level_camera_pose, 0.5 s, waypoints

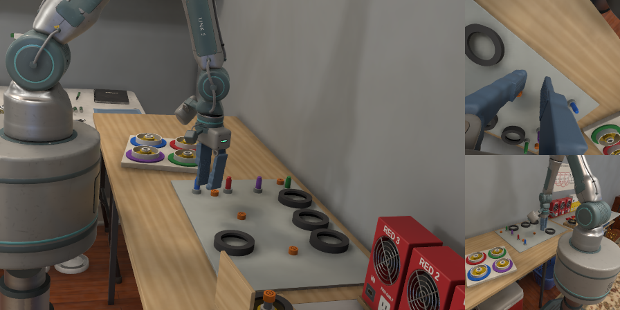R -7 568 1387, 0 100 1, -63 -1 78, 29. Base. Camera 676, 4 33 94, 99 -11 0
R498642597500600501437499578029 B500500500

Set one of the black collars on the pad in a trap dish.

R511651574500600500436500577029
